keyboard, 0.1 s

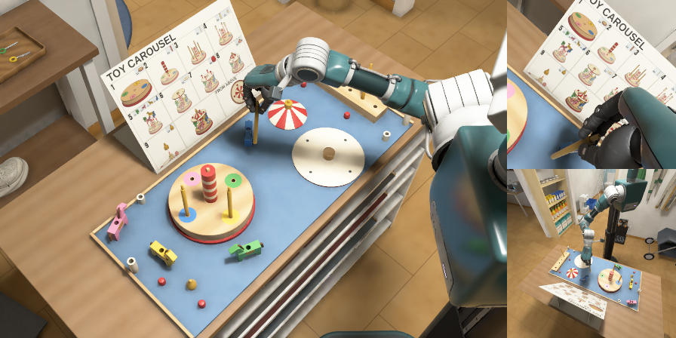R 16 973 842, -5 100 -4, -83 -2 56, 2, tips 15 37 125, 24 55 125, 6 54 125, -10 41 60, -21 41 55. Base. Camera 1193, 1 83 56, 100 -1 0

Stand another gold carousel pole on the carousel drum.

> a18 f2 s14 q2 x2
